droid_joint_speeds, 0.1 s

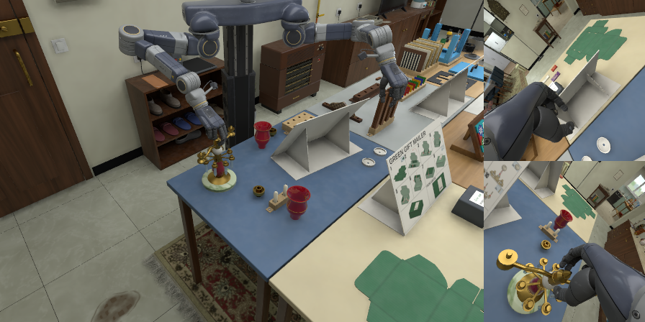R joints 81 100 -108 115 89 -33 4, 423 -275 219, 0 0 -100, 87 50 0, 36, tips 15 21 124, 23 72 125, 7 72 125, -10 41 66, -21 39 60. L joints 62 95 -79 83 72 -71 31, 580 359 351, 0 5 -100, -99 -15 -1, 12, tips 15 -28 124, 15 -66 125, 6 -43 74, -10 -40 66, -21 -39 60. Torso joints 646. Base. Camera 1410 -500 917, -74 25 -63, 32 95 0

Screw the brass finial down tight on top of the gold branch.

[-0.02, -0.61, 0.45, -0.48, 0.81, -0.88, -1.94, 0.62, 0.000, 0.000, 0.000, 0.000, 0.000, 0.000, 0.000, 0.000, 0.000, 0.000, 0.000, 0.000, 0.000, 0.000, 0.000, 0.00, 0.00, 0.00, -0.01, 0.00, 0.00, 0.00, 0.87, 0.000, 0.000, 0.000, 0.000, 0.000, 0.000, 0.000, 0.000, 0.000, 0.000, 0.000, 0.000, 0.000, 0.000, 0.000, 0.001, 0.000, 0.000, 0.00]
